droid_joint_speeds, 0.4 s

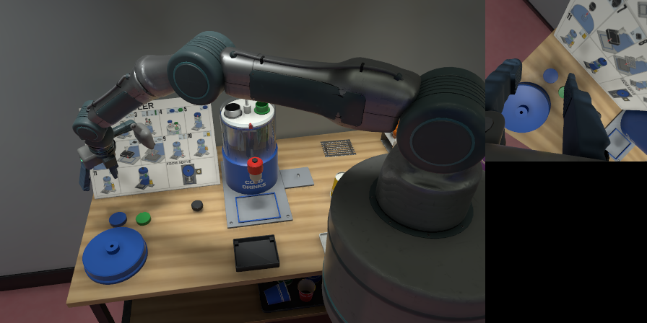R joints -47 81 45 -20 40 -136, 620 550 177, 34 4 -94, 27 -96 6, 70. Torso joints 367. Base. Camera -355 441 936, 74 -22 -64, -33 -94 -6

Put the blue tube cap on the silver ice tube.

[0.00, 0.03, -0.03, 0.00, 0.00, 0.00, 0.22, -0.063, 0.000, 0.000, 0.000]
